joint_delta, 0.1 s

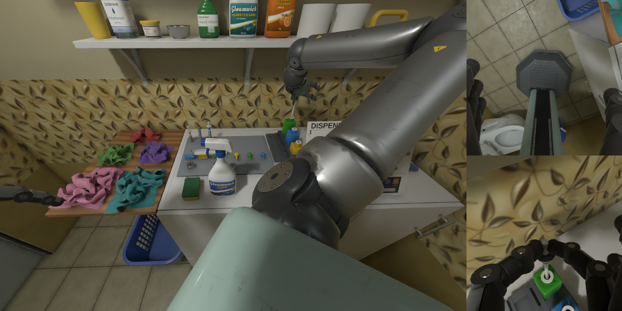R joints 41 136 -57 109 -60 -30 -105, 192 -865 1136, 0 -87 -50, -100 -2 3, 1, tips 0 -10 144, 23 79 144, 0 10 146, -23 79 144. L joints 143 10 -117 96 -69 50 -98, 485 29 1132, 0 0 -100, 0 -100 0, 126, tips 0 76 145, 23 -74 147, 0 -74 147, -23 -74 147. Torso joints 673. Base. Head -61 42. Camera 94 -75 1405, 36 -64 -68, -87 -49 0

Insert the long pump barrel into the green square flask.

R501494486505509488505499t500516492i500500500m500476487r500500500 L500499500499500500500500 B500500500
